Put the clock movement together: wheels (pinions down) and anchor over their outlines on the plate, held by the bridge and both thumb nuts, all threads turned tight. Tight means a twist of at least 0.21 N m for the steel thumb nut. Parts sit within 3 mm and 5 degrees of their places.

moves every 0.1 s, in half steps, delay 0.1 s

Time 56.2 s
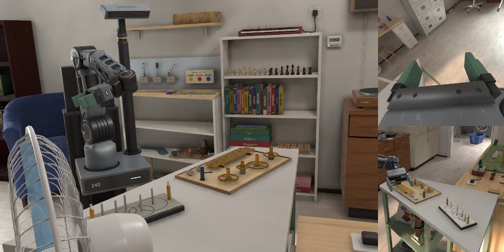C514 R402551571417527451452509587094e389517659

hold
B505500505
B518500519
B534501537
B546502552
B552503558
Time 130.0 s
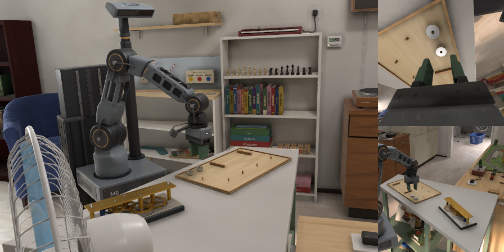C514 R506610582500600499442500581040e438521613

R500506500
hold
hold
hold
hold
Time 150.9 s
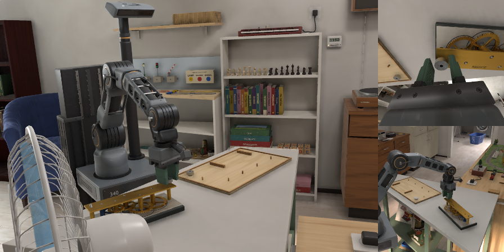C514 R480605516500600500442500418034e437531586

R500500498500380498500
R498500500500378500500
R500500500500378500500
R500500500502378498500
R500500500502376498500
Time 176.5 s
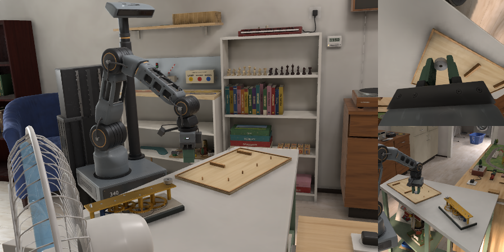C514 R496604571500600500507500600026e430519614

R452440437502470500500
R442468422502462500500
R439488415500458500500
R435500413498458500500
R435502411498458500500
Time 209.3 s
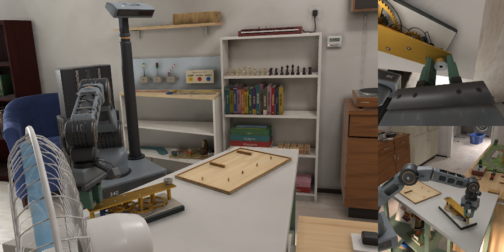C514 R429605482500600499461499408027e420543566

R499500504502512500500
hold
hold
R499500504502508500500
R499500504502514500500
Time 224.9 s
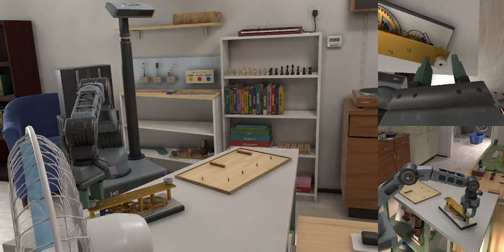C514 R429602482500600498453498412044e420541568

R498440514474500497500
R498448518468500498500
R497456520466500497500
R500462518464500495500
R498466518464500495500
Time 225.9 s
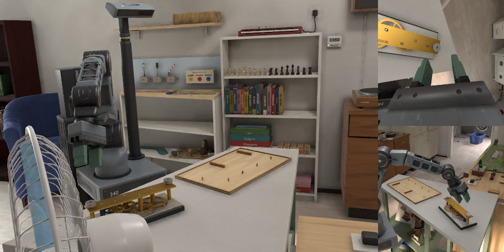C514 R428579491506582444452453426044e416519602

R499490504490500499500
hold
hold
hold
hold
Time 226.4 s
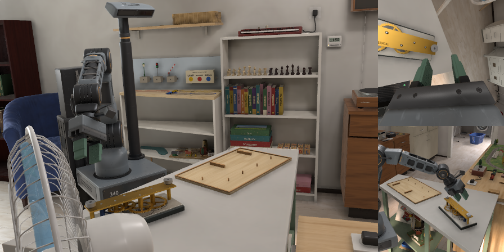C514 R428577492506579439451449429044e416519605

hold
hold
hold
hold
hold
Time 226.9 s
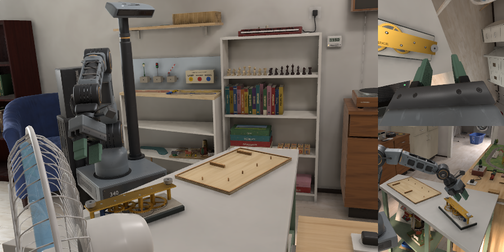C514 R428577492506579439451449429044e416519605

done
